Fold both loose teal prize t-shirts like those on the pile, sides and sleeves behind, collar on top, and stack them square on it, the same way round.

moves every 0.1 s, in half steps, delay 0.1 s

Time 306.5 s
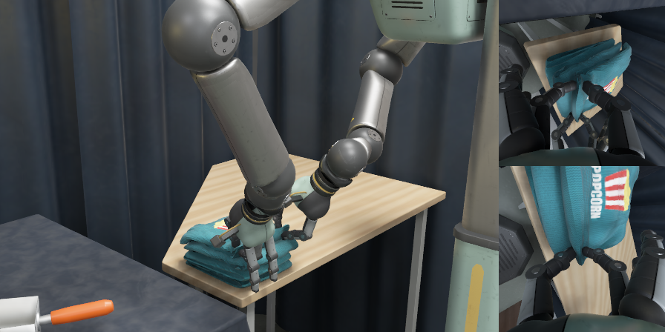C517 R521631559451578539444438555015t500481644i523595635m500514646r477595636e580552613 L497631536478574563443437554015t500515644i523404634m500482646r477405635e486518450

R509500493t500496502i500507494m500509501r500508494 L509500495t500509500i500493495m500496501r500493494
R516502487t500498501m500502501 L516502489t500503500m500499500
R521500481 L522500484t500499500e502502501
R525496478m500498500 L527496479
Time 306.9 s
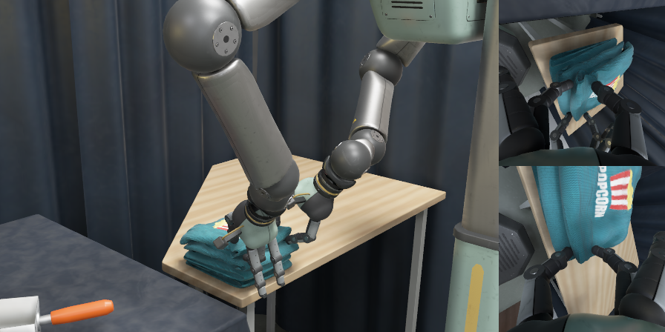C517 R523631556451578539444438555028t500477645i523602630m500522647r477602630e579552611 L500631534478574563443438554027t500524645i523398630m500479647r477398630e486519450

R528490480i500501499 L528490475r500499499
R532486481r500502498 L530486472i500498498
R529480482498500499500t500501500 L525480474498500499500
R528474486497500497500 L521474476
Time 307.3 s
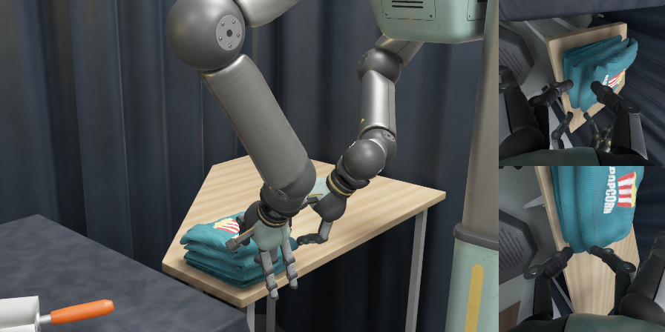C517 R528629552451578538444438555027t500477645i523602629m500521647r477601630e578552610 L505629529478574563443438554026t500523645i523399631m500479647r477398629e487518448

R527472494 L514472482497500497500
R525472498497500497500 L510470487497500497500
R523470501498500495500 L507468490497500497500
R525468509498500495500 L507466490495500496500
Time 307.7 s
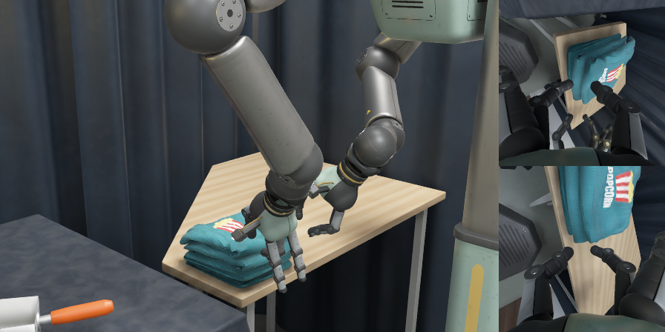C517 R534622551453581537442441556026t500478645i523602629m500521647r477601631e577551613 L507622524480577561441441555026t500523645i523399631m500479647r477398629e487510444

R525466513497500497500 L506466492497500497500
R523464517497502497500e508494532 L507464494497500497500
R519466517497500497500 L505466498497500497500
R517470521497500497500 L503468497497500497500
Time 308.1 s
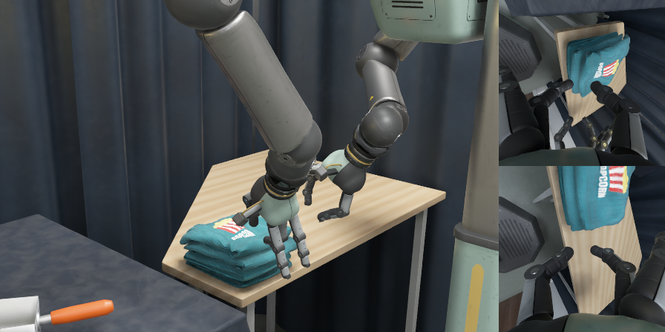C517 R539614554456583534440444558026t500478645i523602629m500521647r477601631e579549620 L508615523482579559440444557026t500523645i523399631m500479647r477398629e487503441

R514474519 L503474499
R509480515499500497500 L502480501498500499500
R505488509 L503488499
L503494499
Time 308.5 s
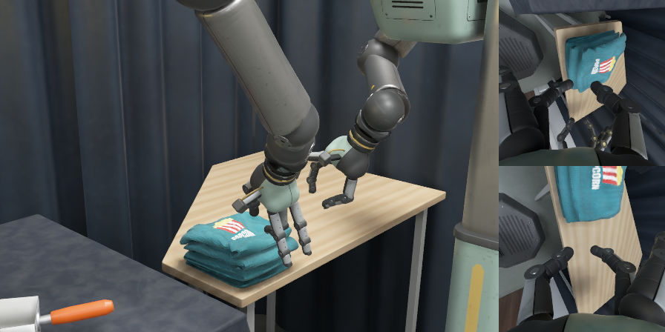C517 R541610557457584533439446558026t500478645i523602629m500521647r477601631e580548624 L508610523483580558439446558026t500523645i523399631m500479647r477398629e487498439

hold
R503500499
L502500501
hold
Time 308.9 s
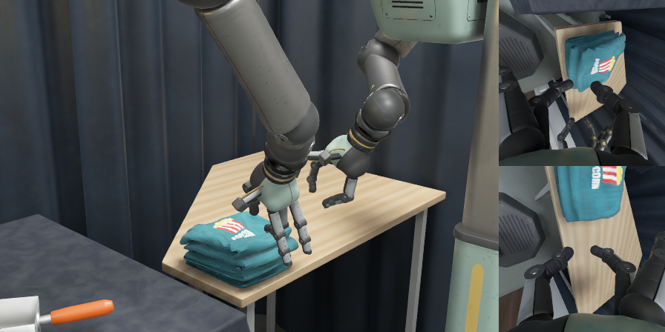C517 R540610557457584534439446558026t500478645i523602629m500521647r477601631e580548624 L508610522483580558439446558026t500523645i523399631m500479647r477398629e487498439

R504500500
hold
hold
hold
hold
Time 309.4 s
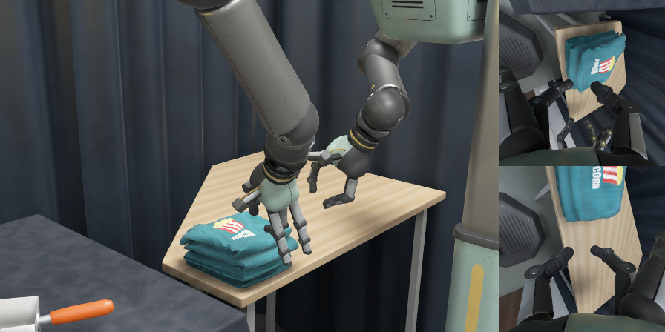C517 R541610557457584534439446558026t500478645i523602629m500521647r477601631e580548624 L508610523483580558439446558026t500523645i523399631m500479647r477398629e487498439

hold
hold
hold
hold
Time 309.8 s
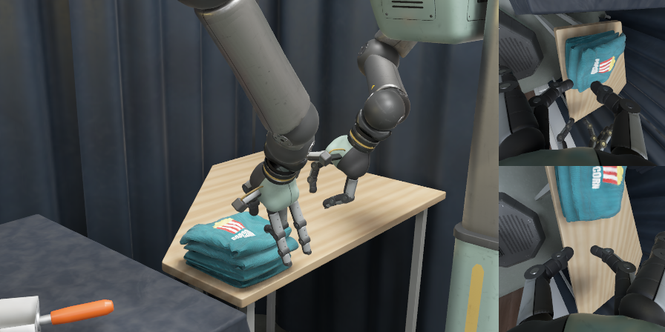C517 R541610557457584534439446558026t500478645i523602629m500521647r477601631e580548624 L508610523483580558439446558026t500523645i523399631m500479647r477398629e487498439

hold
hold
hold
hold
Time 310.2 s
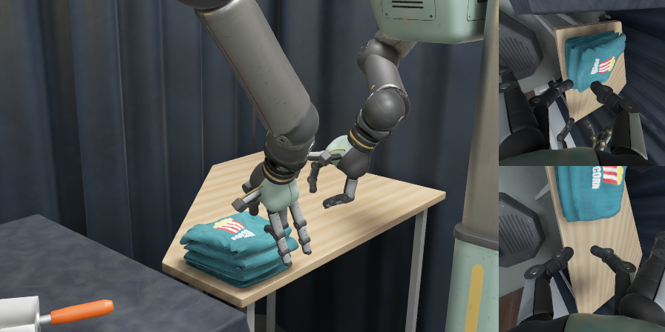C517 R541610557457584534439446558026t500478645i523602629m500521647r477601631e580548624 L508610523483580558439446558026t500523645i523399631m500479647r477398629e487498439

done
